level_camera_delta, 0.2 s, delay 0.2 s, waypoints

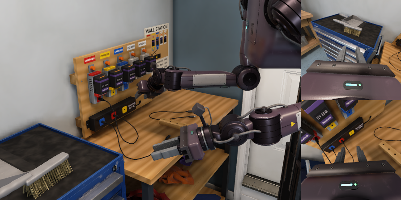R -56 504 1298, -46 64 61, 88 23 43, 36. L 6 431 696, -93 34 10, 11 0 99, 30. Base. Camera 719, -1 37 93, 100 3 0

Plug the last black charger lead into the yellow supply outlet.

R576513518483531505500 L500500500500499499500 B500500500
